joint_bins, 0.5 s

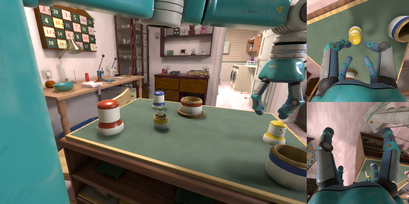R joints 95 73 -63 122 116 -98 -17, 347 -236 1239, 0 0 -100, 0 100 0, 126, tips 0 -73 123, 72 0 123, 0 72 123, -72 0 123. L joints 89 36 -83 63 -81 84 -76, 573 167 1074, -1 0 -100, -50 -86 0, 46, tips 0 30 123, 30 0 123, 0 -30 123, -30 0 123. Torso joints 561. Base. Head 54 17. Camera 131 76 1200, 56 77 -30, 81 -59 0

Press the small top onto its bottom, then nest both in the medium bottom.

128 128 128 128 128 128 128 255 128 128 128 128 128 128 128 128 128 128 128 128 127 112 127 105 127 127 120 94 128 128 128 128 128 128 128 128 128 128 128 128 128 128 128 128 128 128
